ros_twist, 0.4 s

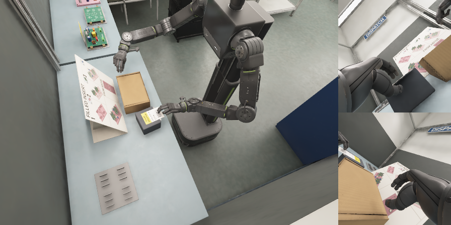R 632 -121 1002, 32 52 -79, 41 68 61, 33, tips 13 17 105, 20 62 105, 5 62 106, -8 34 55, -18 32 50. L 486 201 938, 85 -3 -53, -53 2 -85, 24, tips 13 -21 104, 20 -57 105, 5 -58 105, -8 -34 56, -18 -33 50. Base. Camera 680 694 1839, -23 -45 -86, -94 35 7

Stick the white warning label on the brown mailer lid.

right_twist: {linear: {x: 0.000, y: 0.000, z: 0.000}, angular: {x: 0.00, y: 0.00, z: 0.00}}
right_gripper: {position: 0.033}
right_thumb: {thumb_x: 0.000, thumb_y: 0.000, thumb_z: 0.000}
right_index: {index_x: 0.000, index_y: 0.000, index_z: 0.000}
right_middle: {middle_x: 0.000, middle_y: 0.000, middle_z: 0.000}
right_ring: {ring_x: 0.000, ring_y: 0.000, ring_z: 0.000}
right_little: {little_x: 0.000, little_y: 0.000, little_z: 0.000}
left_twist: {linear: {x: 0.002, y: 0.000, z: 0.001}, angular: {x: 0.00, y: 0.00, z: 0.00}}
left_gripper: {position: 0.020}
left_thumb: {thumb_x: 0.000, thumb_y: -0.008, thumb_z: 0.000}
left_index: {index_x: 0.001, index_y: 0.010, index_z: 0.000}
left_middle: {middle_x: 0.000, middle_y: 0.008, middle_z: 0.000}
left_ring: {ring_x: 0.000, ring_y: 0.000, ring_z: 0.000}
left_little: {little_x: 0.000, little_y: 0.000, little_z: 0.000}
cmd_vel: {linear: {x: 0.000, y: 0.000}, angular: {z: 0.000}}
